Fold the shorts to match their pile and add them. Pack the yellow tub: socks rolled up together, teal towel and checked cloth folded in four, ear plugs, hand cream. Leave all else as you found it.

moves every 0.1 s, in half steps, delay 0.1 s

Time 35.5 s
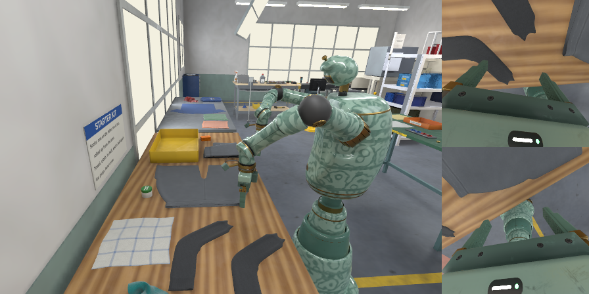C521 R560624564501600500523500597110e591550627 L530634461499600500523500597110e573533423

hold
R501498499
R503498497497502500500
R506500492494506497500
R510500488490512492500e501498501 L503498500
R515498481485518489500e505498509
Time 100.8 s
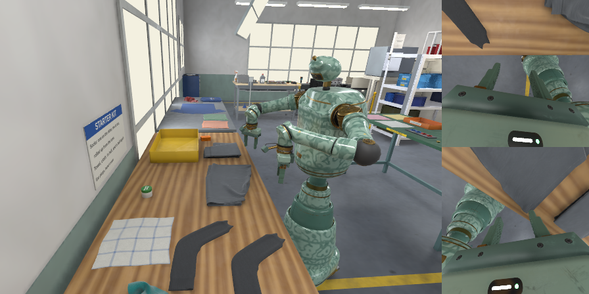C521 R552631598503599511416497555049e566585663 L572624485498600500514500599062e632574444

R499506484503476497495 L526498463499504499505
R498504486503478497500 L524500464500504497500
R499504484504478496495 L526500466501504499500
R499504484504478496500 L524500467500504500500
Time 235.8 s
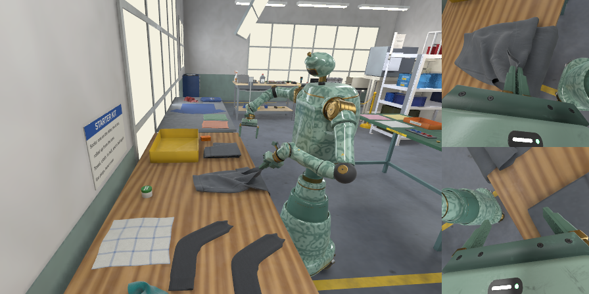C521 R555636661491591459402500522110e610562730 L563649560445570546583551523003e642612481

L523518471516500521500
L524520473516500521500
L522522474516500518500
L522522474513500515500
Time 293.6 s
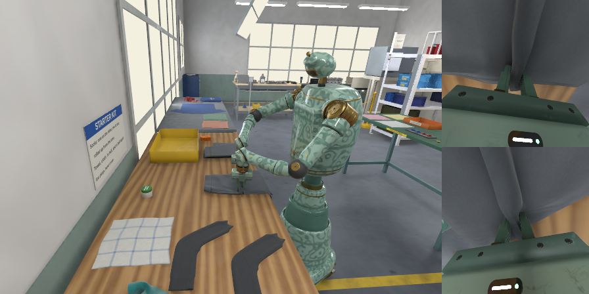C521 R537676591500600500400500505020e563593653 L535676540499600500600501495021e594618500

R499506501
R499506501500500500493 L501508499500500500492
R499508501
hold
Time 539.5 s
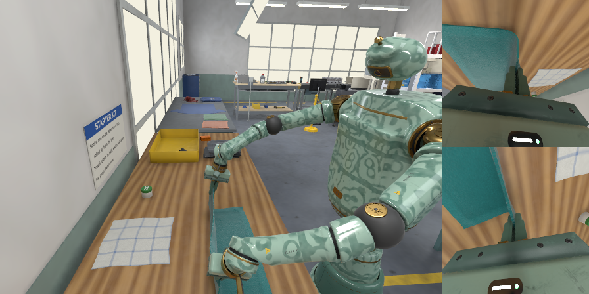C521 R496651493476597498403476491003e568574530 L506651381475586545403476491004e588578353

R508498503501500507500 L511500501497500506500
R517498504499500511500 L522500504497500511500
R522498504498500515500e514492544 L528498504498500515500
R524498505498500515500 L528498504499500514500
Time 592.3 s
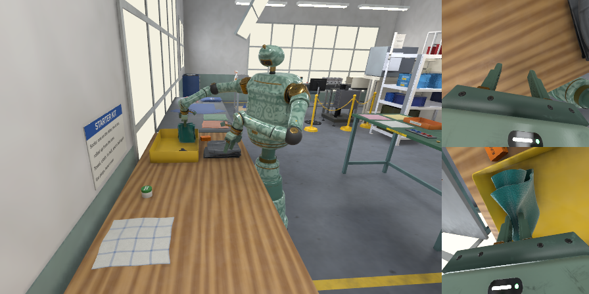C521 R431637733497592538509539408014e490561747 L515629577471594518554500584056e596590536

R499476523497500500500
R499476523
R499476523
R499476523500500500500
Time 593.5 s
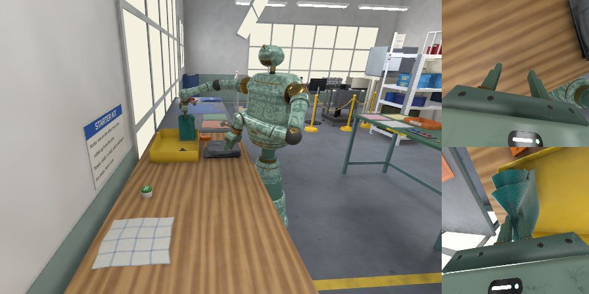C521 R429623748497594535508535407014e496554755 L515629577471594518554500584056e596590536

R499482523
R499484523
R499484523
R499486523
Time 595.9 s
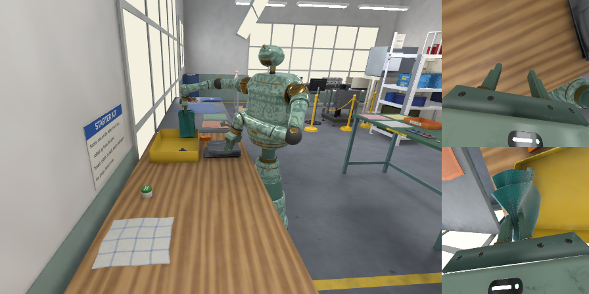C521 R428616759497594534508534406014e499552758 L515629577471594518554500584056e596590536

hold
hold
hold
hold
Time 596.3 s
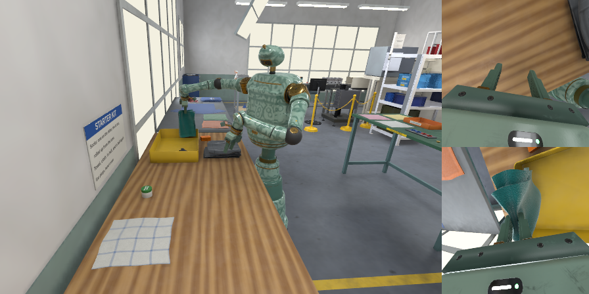C521 R428616759497594534508534406014e499552758 L515629577471594518554500584056e596590536

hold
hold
R502502493
R503508486
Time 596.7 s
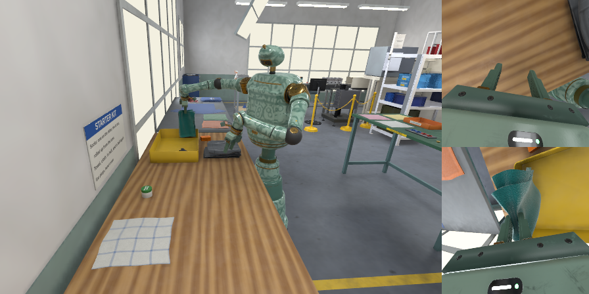C521 R428616759497594534508534406014e499552758 L515629577471594518554500584056e596590536

R504510483
R502510485499500501500
R502508482
R502506482
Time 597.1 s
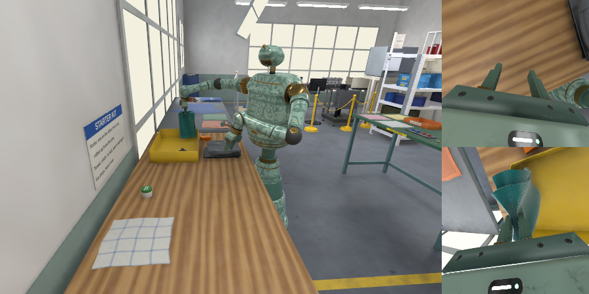C521 R429618756497594534508534406014e499553758 L515629577471594518554500584056e596590536

R502506482501500501500
R502506482503500500500
R504506480
R504506480503500500500
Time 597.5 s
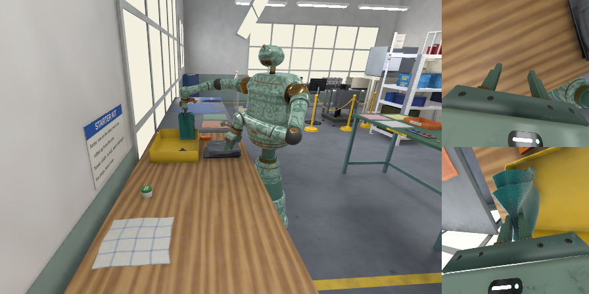C521 R429620752496594535508535407014e498553757 L515629577471594518554500584056e596590536

R502506479
R502506476503500500500
R504506478503500500500
R504508478503500500500
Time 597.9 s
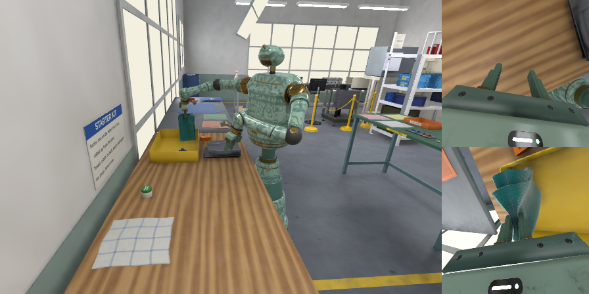C521 R429621747496593537508537407014e496554755 L515629577471594518554500584056e596590536

R504508478506500500500
R501508477
R501508477506500500500
R504508478
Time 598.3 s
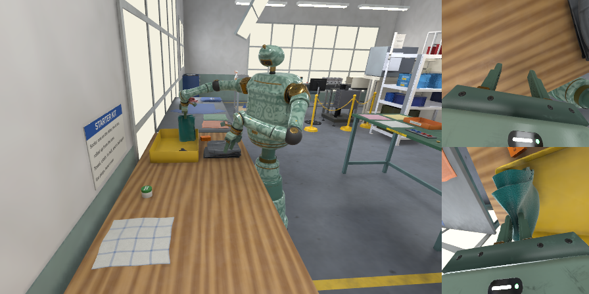C521 R430623742496592539508539408014e495556753 L515629577471594518554500584056e596590536

R504508478506500500500
R502510479
R502510479506500500500
R502510482
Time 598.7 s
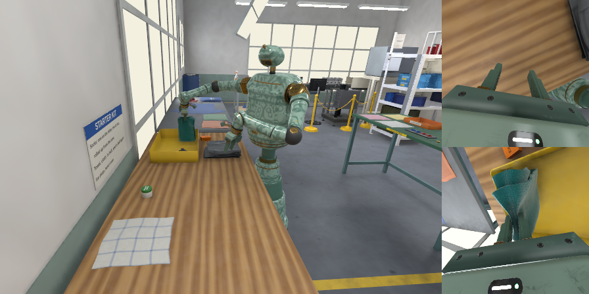C521 R430625737496591542508542410014e493557751 L515629577471594518554500584056e596590536

R502512482504500502500
R504512480504500502500
R504510480506500500500e489502485
R502510482
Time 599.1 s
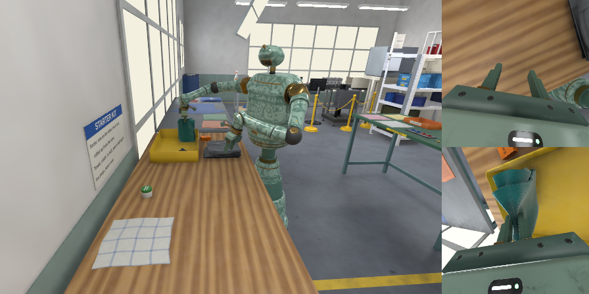C521 R431628733495590544508545411014e491559748 L515629577471594518554500584056e596590536

R501512483503500500500
R502512485506500500500
R502512485
R502512485
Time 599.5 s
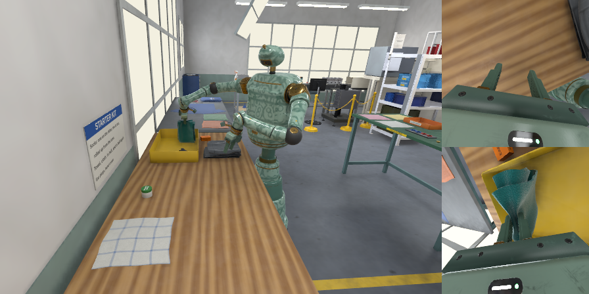C521 R431631729496588547508547412013e489560745 L515629577471594518554500584056e596590536

R502512485503500500500
R503512486506500500500
R502510487
R501510489504500502500
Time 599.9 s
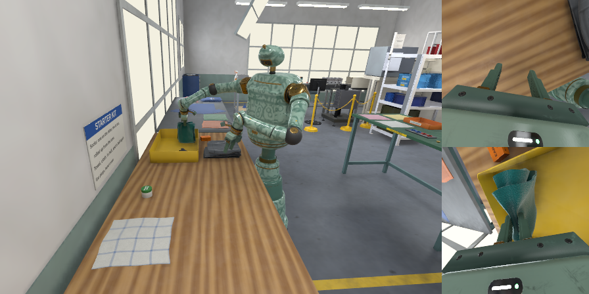C521 R431634726495587549508549413013e487562742 L515629577471594518554500584056e596590536

R502506493
hold
hold
hold
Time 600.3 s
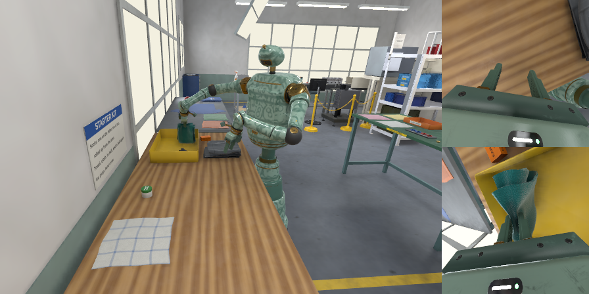C521 R431635724495587550508550414013e487563741 L515629577471594518554500584056e596590536

hold
hold
hold
hold
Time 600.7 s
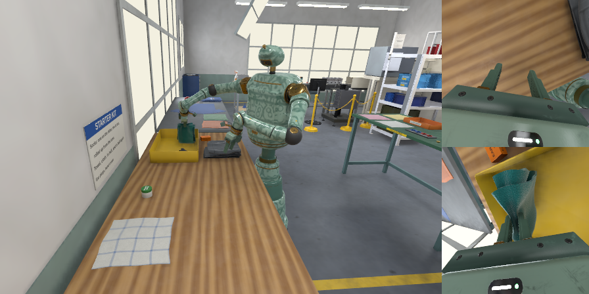C521 R431635724495587550508550414013e487563741 L515629577471594518554500584056e596590536

hold
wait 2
R502506493503500500500
R502512487504500499500
R502516485506500500500
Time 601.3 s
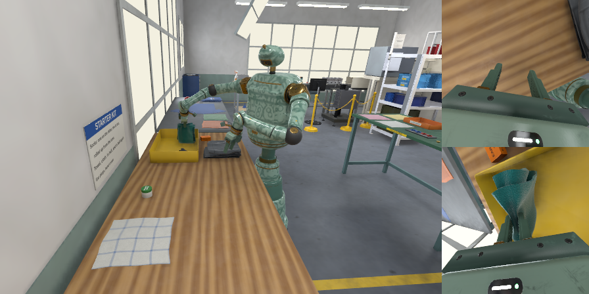C521 R432636724495586550508550414013e486563740 L515629577471594518554500584056e596590536

R501516483
R502516485506500500500
R502516485
R502518485506500500500
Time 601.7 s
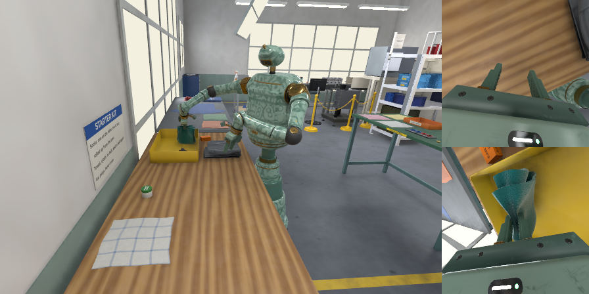C521 R432640720495585553508553415013e485566736 L515629577471594518554500584056e596590536

R502518485
R504518483506500500500
R502518482506500500500
R501520483506500500500
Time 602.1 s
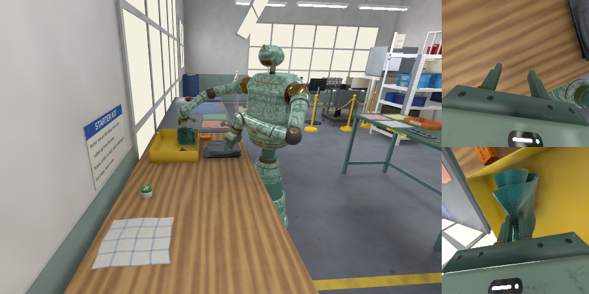C521 R432644717495583555508555417013e483569732 L515629577471594518554500584056e596590536

R501520483506500500500
R504522483507500502500
R504522483
R502522485506500500500
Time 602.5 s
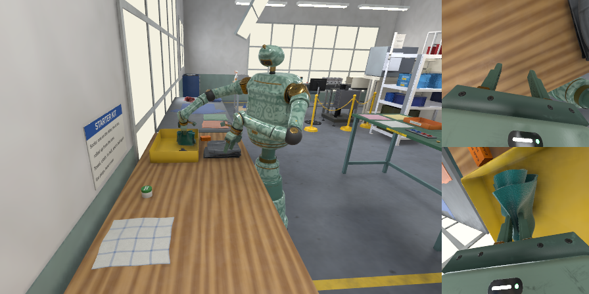C521 R432649713495581558507558419013e482572726 L515629577471594518554500584056e596590536

R501522483506500500500
R502524482507500502500
R504524483
R503524486506500500500
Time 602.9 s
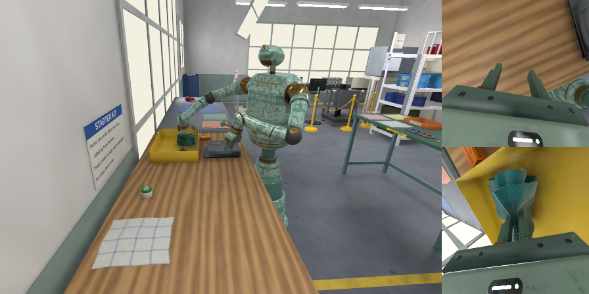C521 R433654709495579561507561421013e481576720 L515629577471594518554500584056e596590536

R502522487506500500500
R502522485506500500500
R502520485506498500500
R502520487507498502500
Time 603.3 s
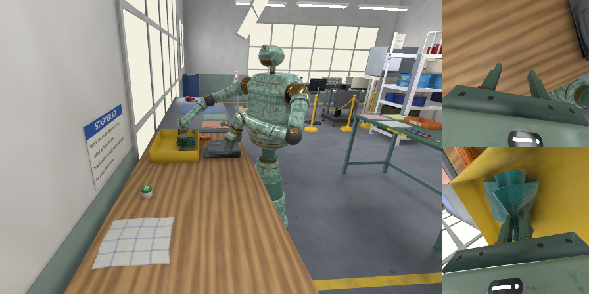C521 R433659706495577564507564423013e482580713 L515629577471594518554500584056e596590536

R502520487
R503520486504500502500
R502518487506500500500
R501518486506500500500
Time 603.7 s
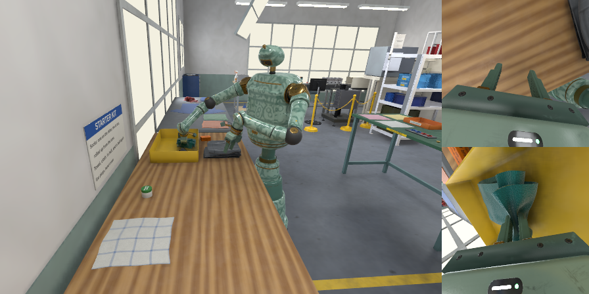C521 R433664703494575566507566426013e483584707 L515629577471594518554500584056e596590536

R501518486504500502500
R502518487504500502500
R502516490
R502508493503500500500
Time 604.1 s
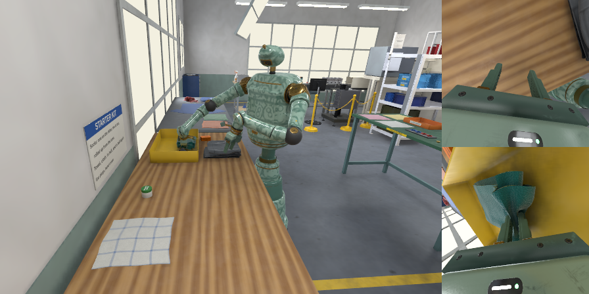C521 R434668700494573569507569428013e484587699 L515629577471594518554500584056e596590536

hold
hold
hold
R501500499500500500514
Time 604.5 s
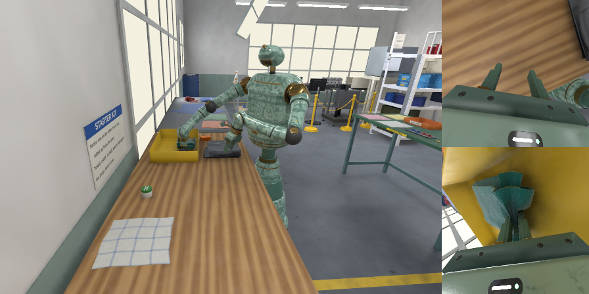C521 R434669699494572569507569428013e485588696 L515629577471594518554500584056e596590536

R500500494500500500522
R502500493
R502498490
R502494485
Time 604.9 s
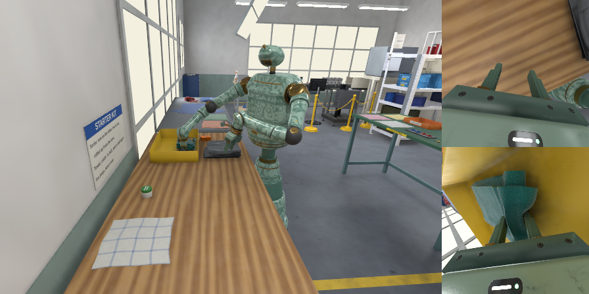C521 R434669698494572569507569428035e485588695 L515629577471594518554500584056e596590536

R502488479
R502482476
R502474476500500500504
R504464478
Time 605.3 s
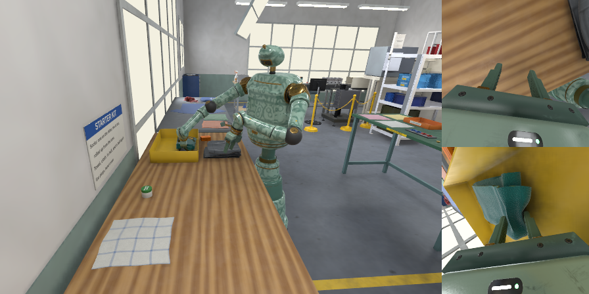C521 R434666693494572569507569428036e485588694 L515629577471594518554500584056e596590536

R504460480e485476511
R502474487
R500490497
hold
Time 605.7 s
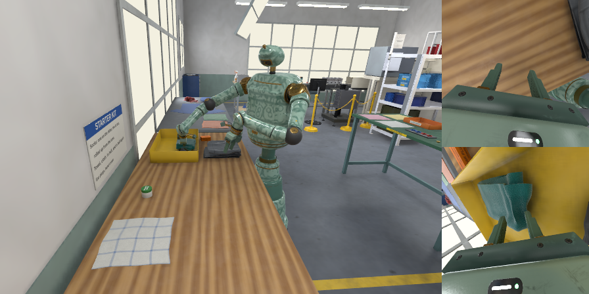C521 R434660689494572569507569428039e482584695 L515629577471594519554500584056e596590536

hold
R501484499492502500507
R503466497483502499514
R501458501480502499500
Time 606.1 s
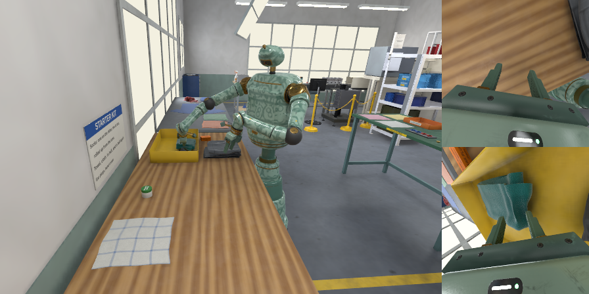C521 R434658689495575566506566425053e482583697 L515629577471594519554500584056e596590536

R501458504479504498507
R501460504477504499500
R501460504477504499506
R504462510477508499500
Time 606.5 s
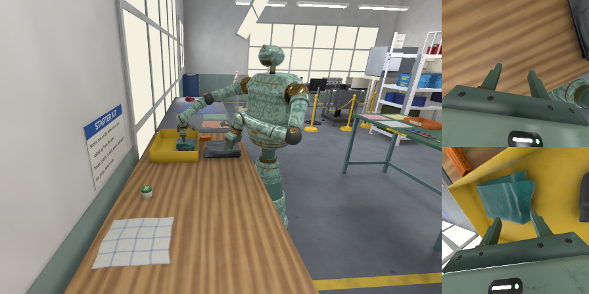C521 R435649690496585553505553415066e480576711 L515629577471594519554500584056e596590536

R505462517477512499507
R507462526477514499500
R511462533477514502506
R515462540477514502500
